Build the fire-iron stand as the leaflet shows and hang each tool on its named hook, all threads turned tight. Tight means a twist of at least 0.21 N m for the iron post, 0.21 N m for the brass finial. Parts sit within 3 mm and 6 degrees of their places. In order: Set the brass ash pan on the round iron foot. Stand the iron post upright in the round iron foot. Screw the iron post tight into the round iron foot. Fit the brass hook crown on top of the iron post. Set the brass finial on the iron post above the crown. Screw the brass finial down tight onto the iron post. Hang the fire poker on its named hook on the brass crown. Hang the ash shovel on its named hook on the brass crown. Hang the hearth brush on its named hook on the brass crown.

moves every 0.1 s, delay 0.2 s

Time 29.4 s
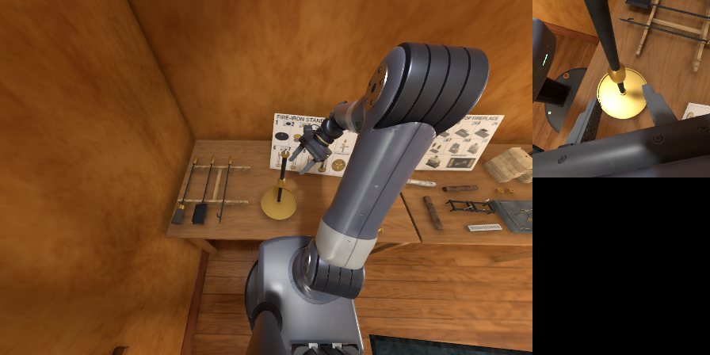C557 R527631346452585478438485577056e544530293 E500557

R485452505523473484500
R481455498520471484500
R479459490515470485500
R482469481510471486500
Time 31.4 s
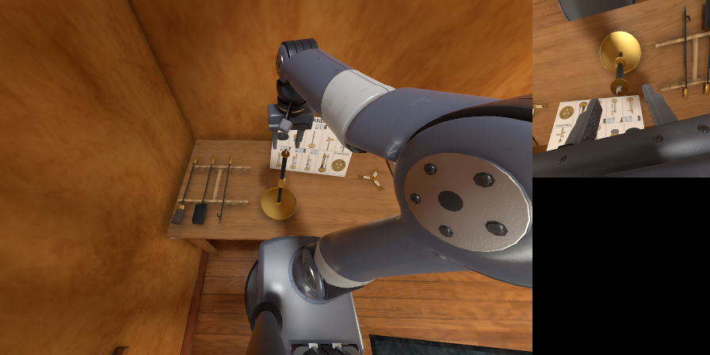C557 R515601338500600500400500495056e538523259 E500557

R502517499
R502519499
R501519499
R501514500
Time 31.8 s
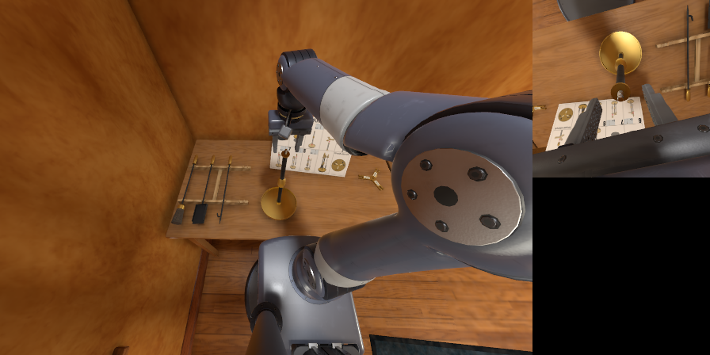C557 R515607337500600500400500495056e537523261 E500557

R501509500
R501504500
hold
hold
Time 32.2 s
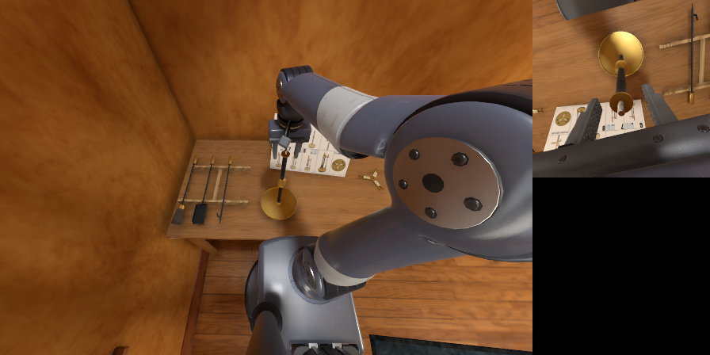C557 R515612337500600500400500495056e537523262 E500557

hold
R500499499500500500461
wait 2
R501500500
hold
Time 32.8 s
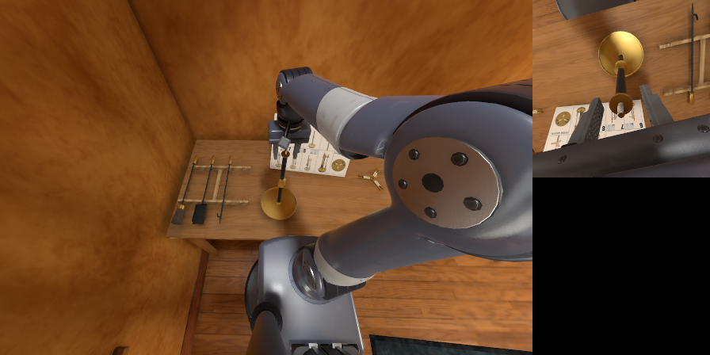C557 R515612337500600500400500495037e537523262 E500557

hold
hold
hold
R501500500500513500500
R501500500500537500500
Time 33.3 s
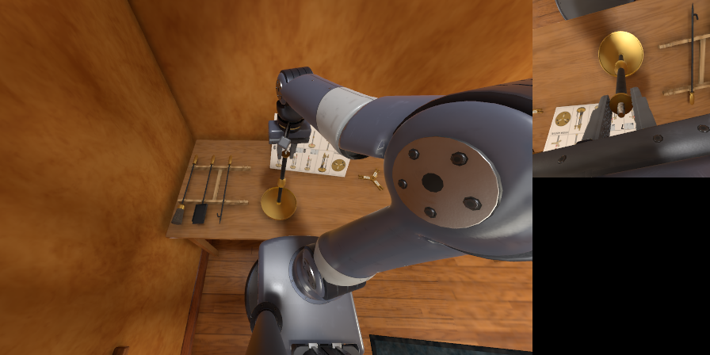C557 R515612337500600500400500495027e537523262 E500557

R501500500500554499500
R501500500500558499500
R501500500500558499500
R501500500500558499500
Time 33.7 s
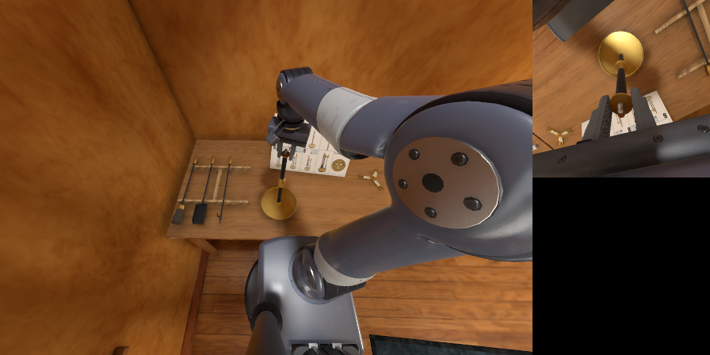C557 R515612337499600500414499552027e537523262 E500557

R501500499499559499500
R501500499499558500500
R501500499499558500500
R500500500499559500500
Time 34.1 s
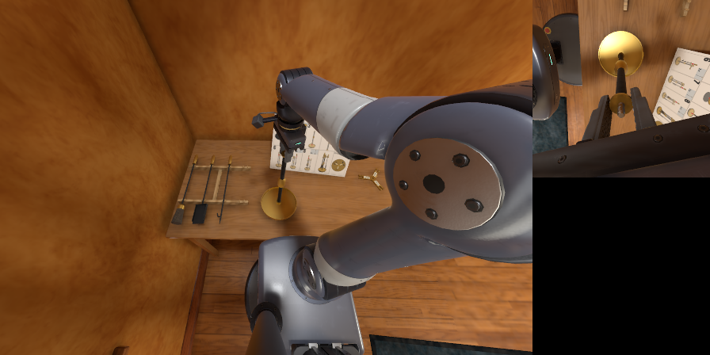C557 R515612337500600501486499599027e537523262 E500557

R501500500499559500500
R501499499499560500500
R500499499499558500500
R500499500499558500500
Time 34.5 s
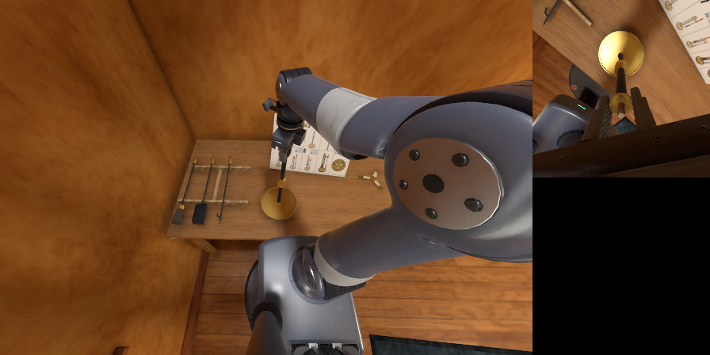C557 R515612337500600500576500565027e537523262 E500557

R501499500500558500500
R501499499500559500500
R501499500500559500500
R500499500500558500500
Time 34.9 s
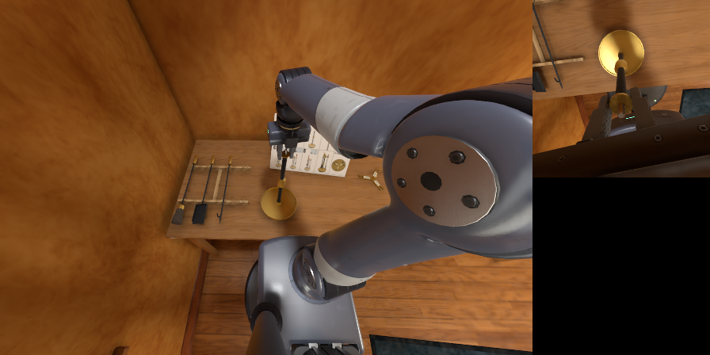C557 R515612337500600500600500493027e537523262 E500557

R500499499500558500500
R501499499500560500500
R501499500500558500500
R500499500500558499500
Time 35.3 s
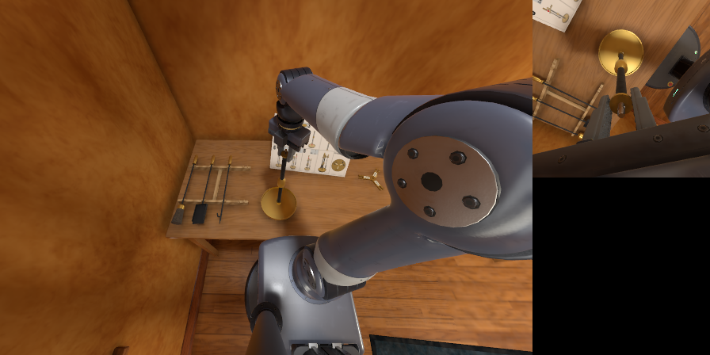C557 R515612337499600500547500412027e537523262 E500557

R500499500500559499500
R501499500500558500500
R501499500500558500500
R500499500500558500500
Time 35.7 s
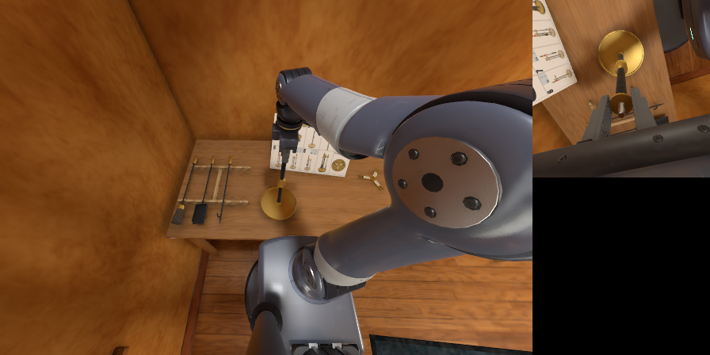C557 R515613337500600500461500408027e537523262 E500557

R500499500500545500500
R501499500500521500500
R501499500500505500500
R500499500500501500500
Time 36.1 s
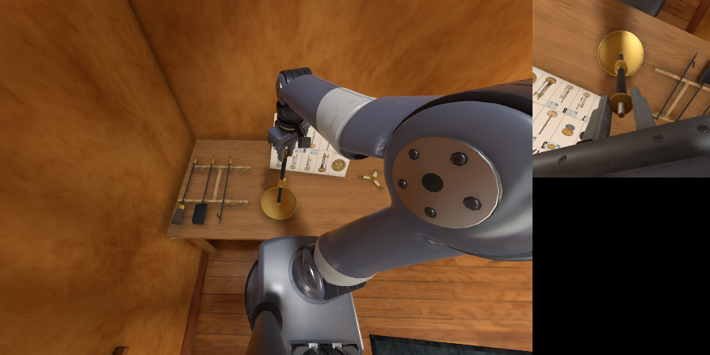C557 R515613337500600500415500447027e537523262 E500557

hold
hold
R501499500500500500516
R501499500500495500500
